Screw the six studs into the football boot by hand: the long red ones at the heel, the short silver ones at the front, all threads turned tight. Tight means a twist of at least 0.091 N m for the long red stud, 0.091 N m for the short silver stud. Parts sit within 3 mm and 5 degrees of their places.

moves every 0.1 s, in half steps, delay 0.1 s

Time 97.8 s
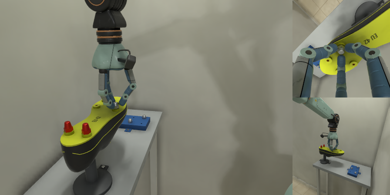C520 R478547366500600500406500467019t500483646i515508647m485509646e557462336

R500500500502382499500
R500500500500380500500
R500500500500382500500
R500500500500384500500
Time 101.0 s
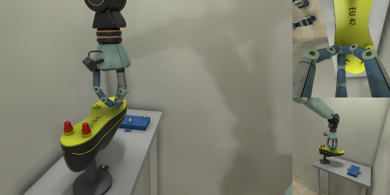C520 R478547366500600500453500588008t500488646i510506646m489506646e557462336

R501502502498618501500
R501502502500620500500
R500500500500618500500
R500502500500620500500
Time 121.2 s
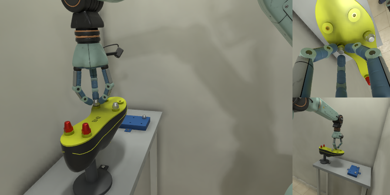C520 R464546371500600500543500410017t500483647i514508646m486508646e544472341

R500500500500388500500t500505500
R500500500500432500500t500501500i496498500m504498500
R500500500500476500500i501500500
Ri501500500m501499500
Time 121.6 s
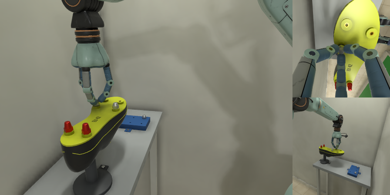C520 R464546372500600500584500445011t500486647i511507647m489507647e544471341

R500502500t500505498i495497498m504498498
R500502500500510500500t500507497i492495496m506497496
R500502500500550500500
R500502500500594500500
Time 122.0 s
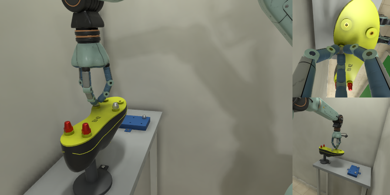C520 R464546371500600500574500432008t500488647i511506646m490506646e545471341

R500502500500616500500
R500502500500618500500
R500502500500618500500m504496498
R500502500500618500500
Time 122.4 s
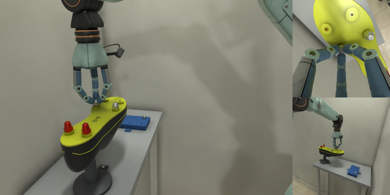C520 R464546372500600500494500400008t500488647i511506646m490506646e544472341

R500502500498618501500
R500502500498620501500
R500502500500618500500
R500502500500618500500
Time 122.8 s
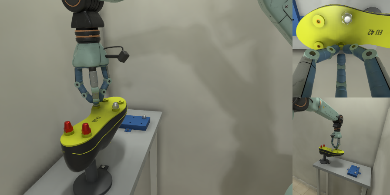C520 R464546372500600500419500442008t500488647i510506646m490506646e544472341

R500502500500620500500
R500502500500620500500
R500502500500620500500
R500502500498618501500
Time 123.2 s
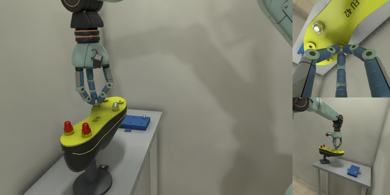C520 R464546372500600500404500528008t500488647i510506646m490506646e544472341

R500502500498618501500
R500502500500620500500
R499502498500618500500
R499502498500620500500
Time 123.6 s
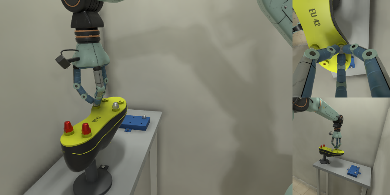C520 R464546372500600500462500593008t500488647i510506646m490506646e544472341

R500502500501620502500
R500502500501620502500
R500502500500618500500
R500502500498618501500
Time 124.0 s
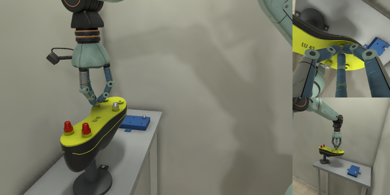C520 R464546372500600500550500587008t500488647i511506646m490506646e544472341

R500502500500618500500
R500502500500618500500
R499502498500618500500i493498497m504496497
R500502500501610502500t500504498i495498498m503497498
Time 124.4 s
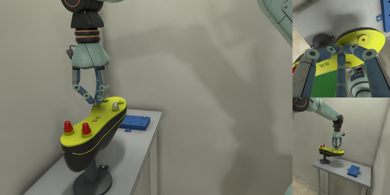C520 R464546371500600500599500516008t500488647i511506646m490506646e544472341

R500502500500568500500t500501499i498499499m501499499
R500502500500512500500t500499500i501500500m499501500
R500502500500452500500t500497500i503502500m497502500
R500502500500404500500t500496500i504502500m496502500
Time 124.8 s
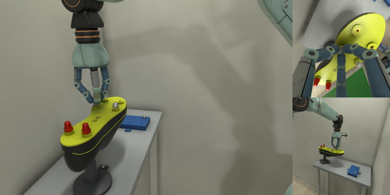C520 R464546371500600500600500501011t500486647i512507646m489507646e544472341

R500502500500382500500
R500500500500380500500m499501500
R500498500500382500500t500499500m499500500
R500498500500382500500i500501500m499500501
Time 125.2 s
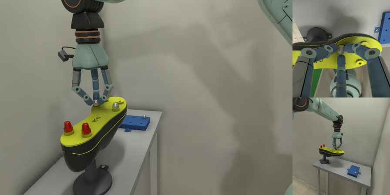C520 R464547371500600500562500578017t500483647i515508646m486508646e544472341

R498500501500382500500
R498500501500380500500i500501500
R500500500500382500500
R500500500500380500500
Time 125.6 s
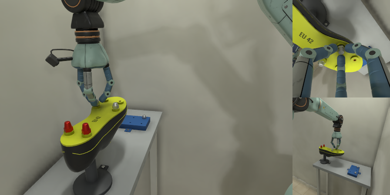C520 R464546372500600500478500597018t500483647i515509646m485508647e544472341

R500500500502380499500
R500500500502382499500
R500500500499382498500
R500500500499382498500
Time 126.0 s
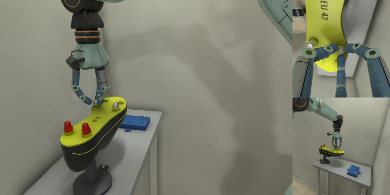C520 R464546371500600500410500543018t500483647i515509646m485508647e544472341

R500500500500382500500
R500500500500382500500
R500500500500382500500
R500500500500382500500
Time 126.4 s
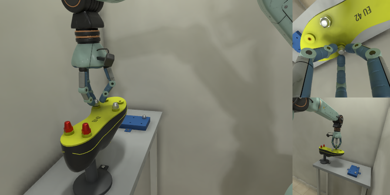C520 R464546372500600500410500456018t500483647i515509646m485508647e544472341

R500500500502382499500
R500500500502380499500
R500500500500380500500
R500500500500382500500
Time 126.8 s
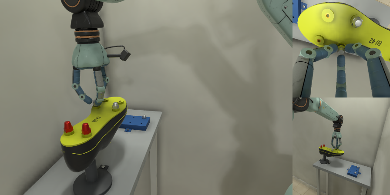C520 R464546372500600500478500402018t500483647i515509646m485508647e544472341

R500500500500382500500
R500500500500382500500t500505500i497498500m505498500
R500500500500380500500
R500500500500388500500t500505500i496498500m505498500
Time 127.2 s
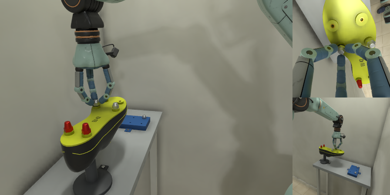C520 R464546372500600500563500422013t500486647i513508646m488507647e544472341

R500500500500432500500t500500499i496498500m501500500
R500502500500476500500t500499500
Rt500503498i497498498m505497497
Rt500507498i494496496m509495496
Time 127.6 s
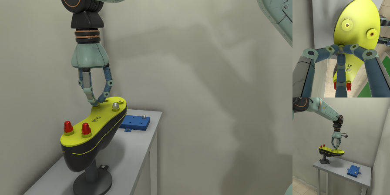C520 R464546372500600500584500445011t500486646i511507647m488507647e544472341

R500500500500508500500
R500500500500550500500
R500502500500596500500m507496496
R500502500500614500500
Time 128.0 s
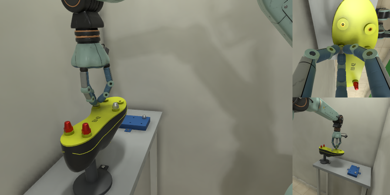C520 R464546371500600500558500418008t500488647i511506646m490507647e544472341

R500502500500618500500m506495496
R500502500500620500500i494498497
R500502500500620500500
R500502500500618500500t500506497
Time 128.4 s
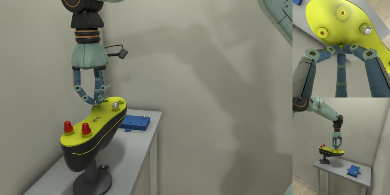C520 R464546372500600500483500402008t500488647i511506646m490506646e544472341

R500502500500618500500
R500502500500618500500
R500502500500618500500
R500502500500618500500
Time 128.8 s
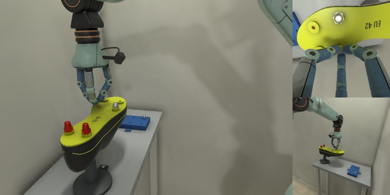C520 R464546372500600500408500462008t500488646i510506646m490506646e544472341

R500502500498620501500
R500502500498620501500
R499502498500620500500
R499502498500620500500
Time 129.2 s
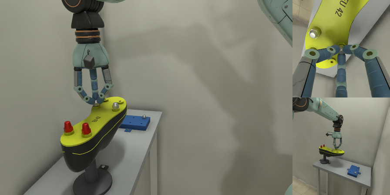C520 R464546372500600500413500549008t500488646i510506646m490506646e544472341

R500502500500618500500
R500502500500618500500
R499502498500620500500
R500502500501618502500i495498498
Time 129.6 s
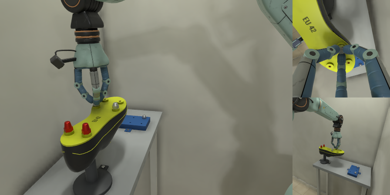C520 R464546372501600500484500599008t500488646i510507646m490507646e544472341

R500502500501618502500
R500502500498618501500
R500502500498620501500
R500502500500618500500
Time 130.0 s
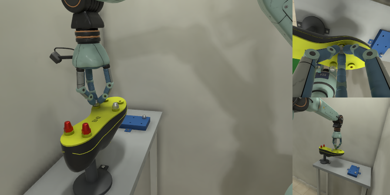C520 R464546371500600500568500574008t500488646i511506646m490507646e544472341

R500502500500618500500
R500502500500620500500
R500502500500610500500t500504498i496499499m504496498
R500502500500566500500t500502499i499500499m501499499
